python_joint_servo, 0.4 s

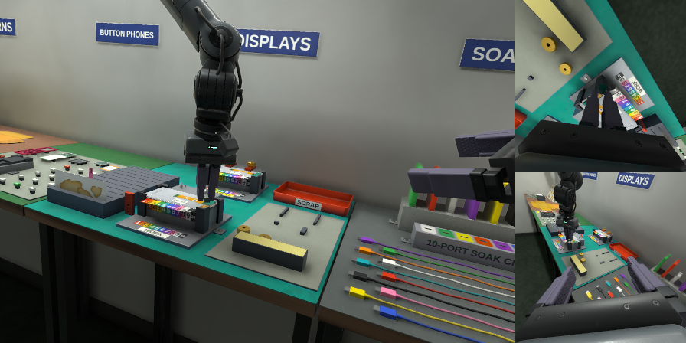R joints -66 48 -24 144 9 6 154, 173 -89 250, 69 68 -26, 72 -58 38, 94. L joints 94 47 -145 125 -45 -32 -169, 309 290 96, 12 8 -99, -56 83 0, 11. Torso joints 591. Base. Camera -270 28 316, 93 26 -25, 29 -95 10
right.servo_j([-1.160, 0.845, -0.426, 2.506, 0.160, 0.111, 2.685])
right.gripper.move(0.094)
left.servo_j([1.646, 0.824, -2.525, 2.183, -0.779, -0.566, -2.957])
left.gripper.move(0.011)
torso.move(0.591)
base.move(0.000, 0.000, 0.000)

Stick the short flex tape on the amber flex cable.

right.servo_j([-1.156, 0.844, -0.426, 2.502, 0.159, 0.112, 2.687])
left.servo_j([1.442, 0.887, -2.206, 2.119, -1.072, -0.542, -2.370])
left.gripper.move(0.010)
torso.move(0.592)
